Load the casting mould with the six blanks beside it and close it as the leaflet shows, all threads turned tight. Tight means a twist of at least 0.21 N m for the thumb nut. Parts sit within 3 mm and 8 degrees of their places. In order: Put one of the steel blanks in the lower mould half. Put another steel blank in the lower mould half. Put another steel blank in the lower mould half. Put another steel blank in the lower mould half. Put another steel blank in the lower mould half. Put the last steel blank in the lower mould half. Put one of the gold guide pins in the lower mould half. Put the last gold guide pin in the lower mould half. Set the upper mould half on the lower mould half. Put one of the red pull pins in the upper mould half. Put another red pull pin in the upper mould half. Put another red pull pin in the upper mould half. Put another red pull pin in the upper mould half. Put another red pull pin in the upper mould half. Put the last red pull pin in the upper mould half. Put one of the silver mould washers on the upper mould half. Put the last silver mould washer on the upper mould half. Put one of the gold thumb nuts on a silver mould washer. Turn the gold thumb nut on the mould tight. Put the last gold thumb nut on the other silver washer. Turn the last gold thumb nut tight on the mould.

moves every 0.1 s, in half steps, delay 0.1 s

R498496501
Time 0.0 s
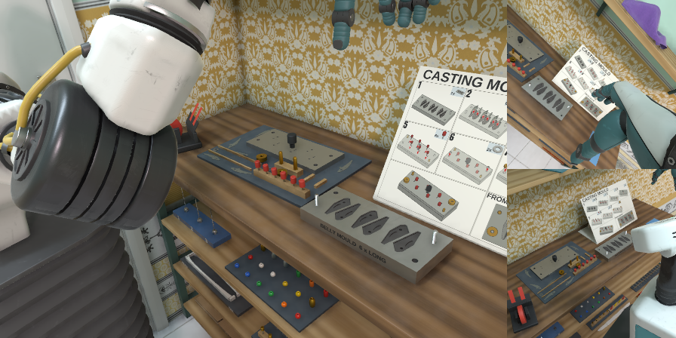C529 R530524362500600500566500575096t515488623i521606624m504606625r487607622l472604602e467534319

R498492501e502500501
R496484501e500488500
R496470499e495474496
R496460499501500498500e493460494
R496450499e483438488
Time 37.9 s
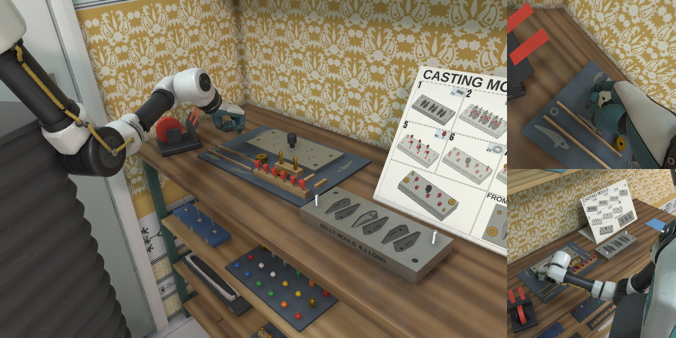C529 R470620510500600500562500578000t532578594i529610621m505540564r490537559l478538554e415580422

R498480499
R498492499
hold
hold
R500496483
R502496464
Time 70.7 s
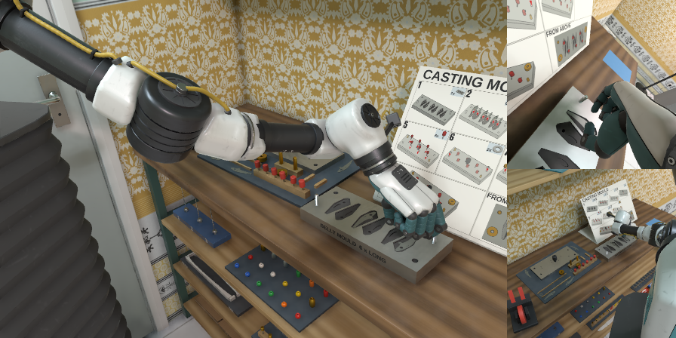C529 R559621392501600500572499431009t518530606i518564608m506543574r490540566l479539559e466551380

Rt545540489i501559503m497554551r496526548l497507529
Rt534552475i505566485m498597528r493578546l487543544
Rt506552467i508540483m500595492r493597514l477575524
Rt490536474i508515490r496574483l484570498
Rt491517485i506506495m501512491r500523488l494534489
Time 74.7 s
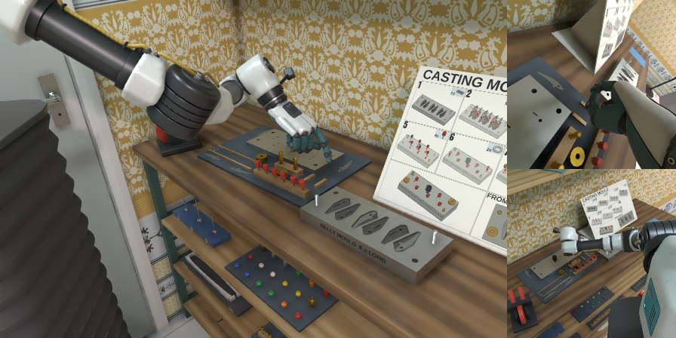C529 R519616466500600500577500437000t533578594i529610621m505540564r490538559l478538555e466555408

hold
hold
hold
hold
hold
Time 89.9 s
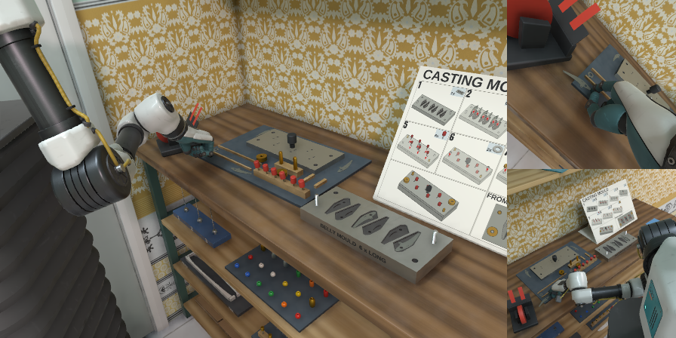C529 R449629492500600500562500578000t533578594i529610621m505540564r490538559l478538555e427579393

R498448501
R498454501
R498468501
R498482501
hold
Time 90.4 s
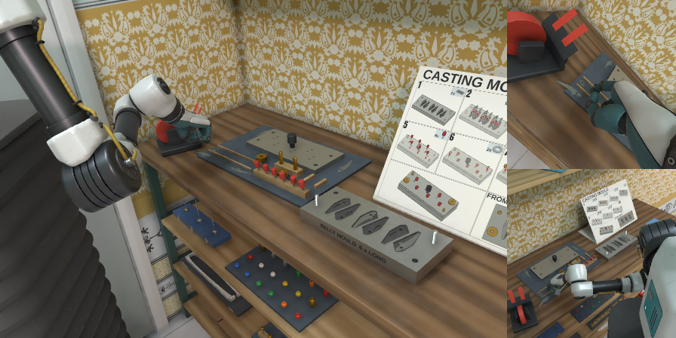C529 R449618492500600500562500578000t533578594i529609622m505540564r490538559l478538555e431578393

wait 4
R498496504
hold
hold
hold
Rt500498503i499500500
Rt498485516i495500501m500500501
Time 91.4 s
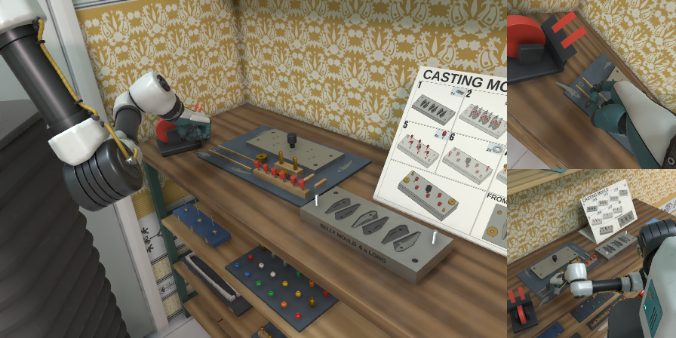C529 R449618492500600500562500578000t533578594i529609622m505540564r490538559l478538555e432578393

Rt493456530i491498502m501501505r500500502l500500501
Rt487430527i489497502m501501506r500500503l501500502
Rt486430512i492496501m501502508r500502506l501501504
Rt488453500i495497501m500502505
Rt494477496i498499500m500502504l500501503
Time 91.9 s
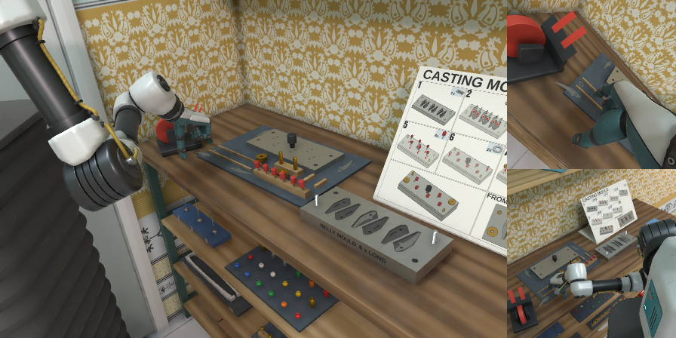C529 R449618492500600500562500578056t520503626i517606624m506542572r490539563l479538558e432578393

Rt497491497
Rt499496499r500501501
hold
hold
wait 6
R499500517t500515501i500483500
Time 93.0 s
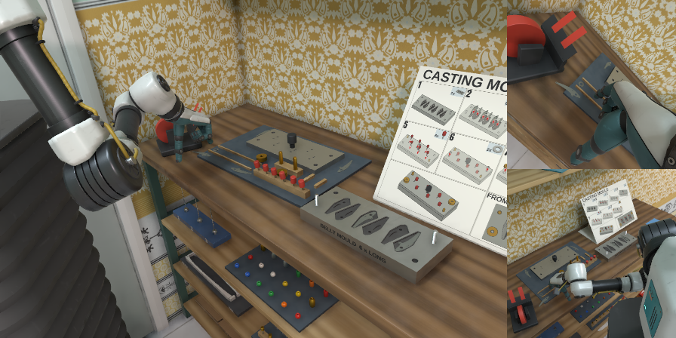C529 R449618492500600500562500578072t515488623i515606624m506543575r490540566l479539560e432578393

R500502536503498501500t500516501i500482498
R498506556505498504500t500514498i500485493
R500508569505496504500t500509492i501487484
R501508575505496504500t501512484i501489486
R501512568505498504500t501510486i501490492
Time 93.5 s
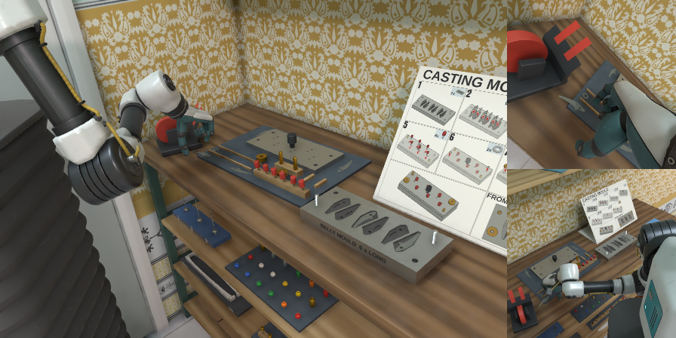C529 R450619503497600503561500580041t515506621i516582616m506543575r490540566l479539560e429580403

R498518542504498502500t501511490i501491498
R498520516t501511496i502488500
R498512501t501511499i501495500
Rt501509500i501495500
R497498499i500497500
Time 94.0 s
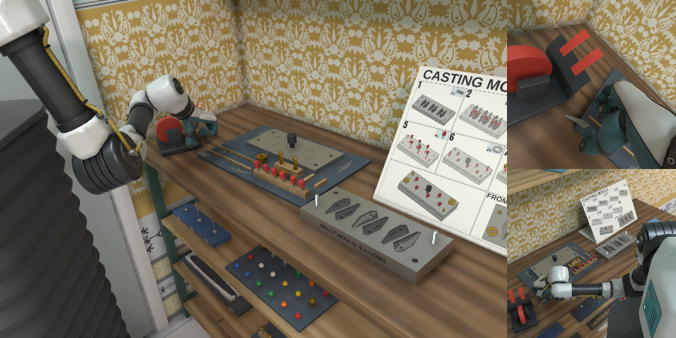C529 R450624513495600505559499581015t517525607i518566608m506543575r490540566l479539560e426582411

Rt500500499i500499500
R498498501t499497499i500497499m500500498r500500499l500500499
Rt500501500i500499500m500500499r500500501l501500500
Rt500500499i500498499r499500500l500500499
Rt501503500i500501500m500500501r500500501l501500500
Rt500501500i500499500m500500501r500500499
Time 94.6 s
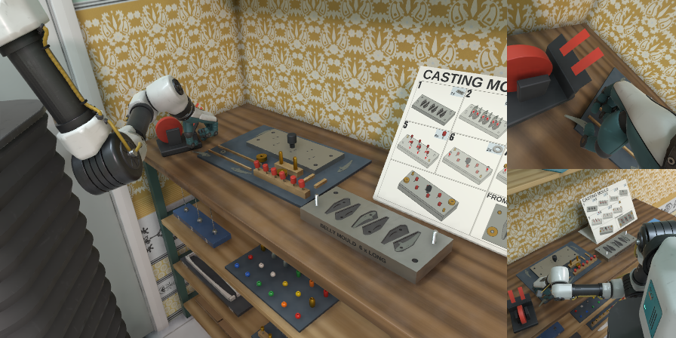C529 R450624513495600505559499581008t518530606i518563607m506543574r490540566l479539559e426582411

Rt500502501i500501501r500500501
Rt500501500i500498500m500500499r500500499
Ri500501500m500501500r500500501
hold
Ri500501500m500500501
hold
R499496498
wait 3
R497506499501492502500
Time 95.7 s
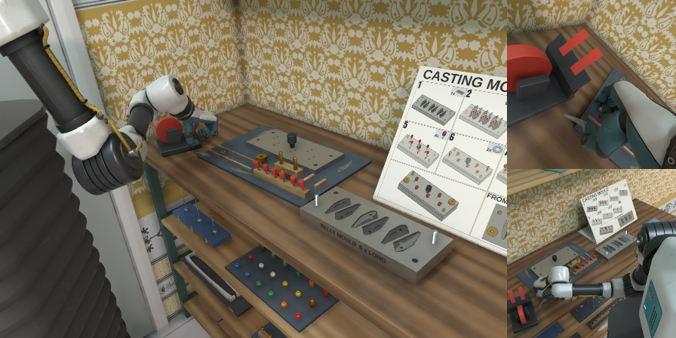C529 R450624513495600505559499581007t518531606i518563608m506544575r490540567l479539559e426582411

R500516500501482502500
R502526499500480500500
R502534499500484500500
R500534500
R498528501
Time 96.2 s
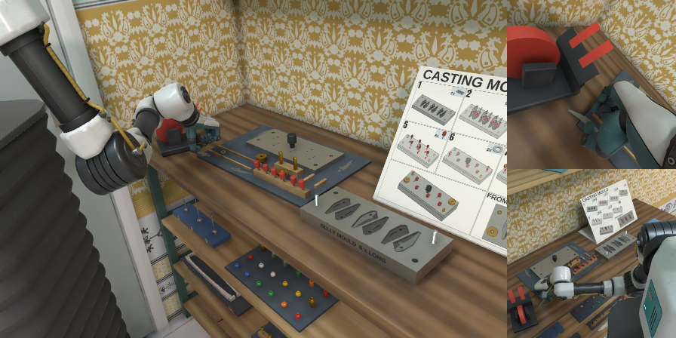C529 R450630513494600505549499587007t518531606i518563608m506544575r490540567l479539559e429581410

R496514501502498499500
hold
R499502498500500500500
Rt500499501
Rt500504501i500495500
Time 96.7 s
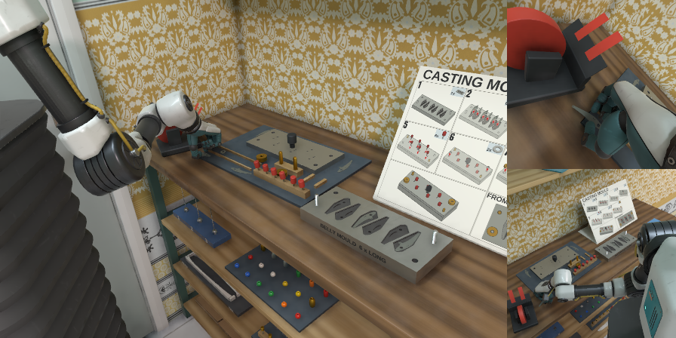C529 R450633513494600505547498588007t517531606i518563608m506544575r490540567l479539559e428581410

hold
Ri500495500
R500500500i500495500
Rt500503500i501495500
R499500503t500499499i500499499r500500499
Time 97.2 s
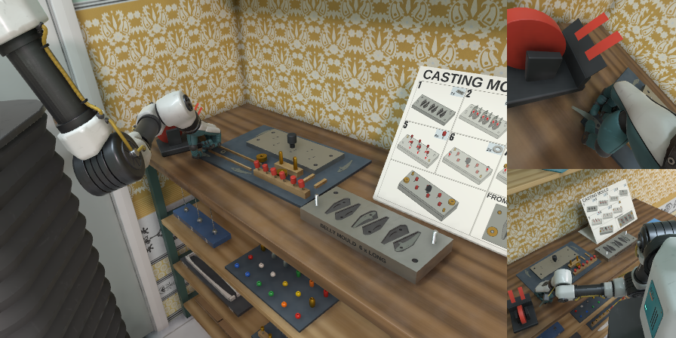C529 R450633512494600505547498588002t518534607i518558608m506543574r490540567l479539559e428581410

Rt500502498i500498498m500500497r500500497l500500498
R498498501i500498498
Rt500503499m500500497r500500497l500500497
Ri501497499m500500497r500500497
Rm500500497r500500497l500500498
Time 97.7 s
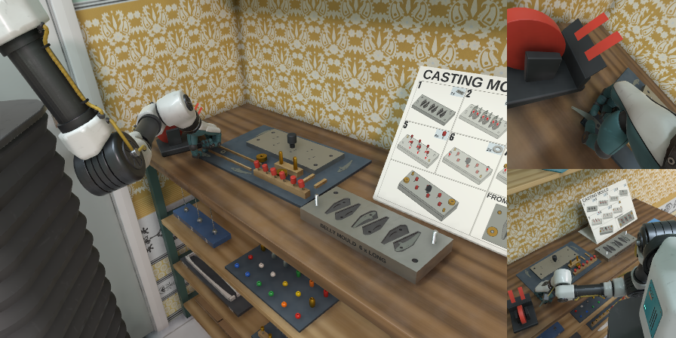C529 R450633513494600505547499588002t518534606i518558608m506544572r490540564l479539557e428581410

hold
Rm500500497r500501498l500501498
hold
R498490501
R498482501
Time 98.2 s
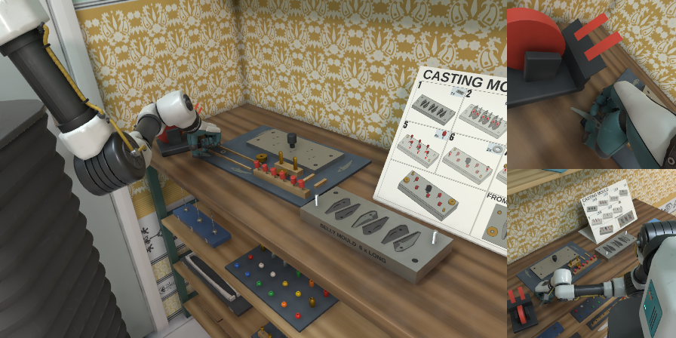C529 R450633513494600505547498588002t518534606i519558608m507544567r490541560l479540554e428581410

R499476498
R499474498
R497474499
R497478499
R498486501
